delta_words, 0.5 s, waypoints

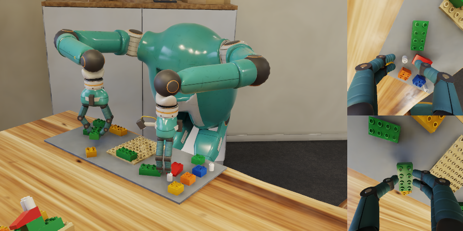R -249 481 1117, -1 100 0, 100 1 -5, 26, tips 0 -21 145, 12 22 147, -12 22 147. L -8 489 906, 1 100 0, 15 0 99, 40, tips 0 29 145, 12 -29 146, -12 -29 146. Base. Camera 552, 1 36 93, 100 -3 0

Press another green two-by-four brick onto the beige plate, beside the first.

R right 109 near 38 cw 26 close 15t500515495i500488497m500487496 L right 0 open 1t500500500i500500500m500500500
